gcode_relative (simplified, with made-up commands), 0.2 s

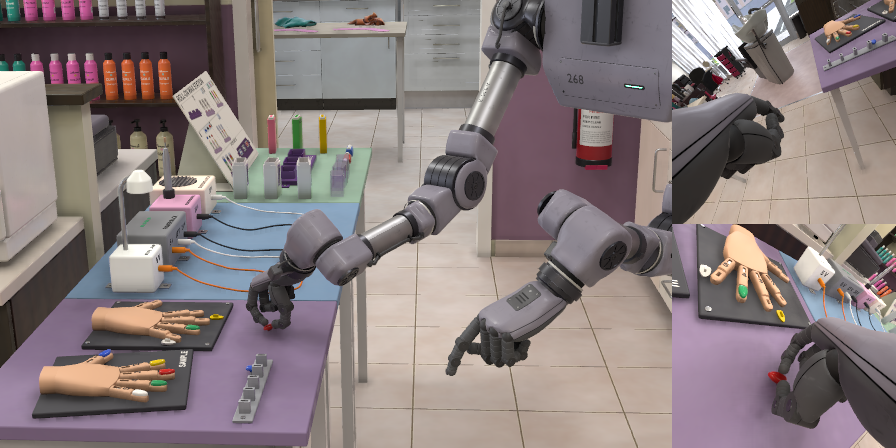R 578 -340 12, 0 -1 -100, 7 -100 1, 2, tips 15 33 108, 22 56 110, 5 44 65, -12 41 58, -27 38 53. L 597 211 124, 5 -12 -99, -91 41 -9, 0, tips 27 -83 88, 26 -110 121, 5 -41 64, -11 -37 59, -27 -37 55. Base. Camera 1570 1048 739, -61 -73 -30, -76 64 -2

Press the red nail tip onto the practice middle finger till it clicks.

T1 G91 G1 X1.1 Y2.4 Z15.3 A0.0 B0.0 C3.9 S0.3
T1 M100 (ring) -0.1 1.3 -1.1
T1 M100 (little) -0.1 0.9 -0.9
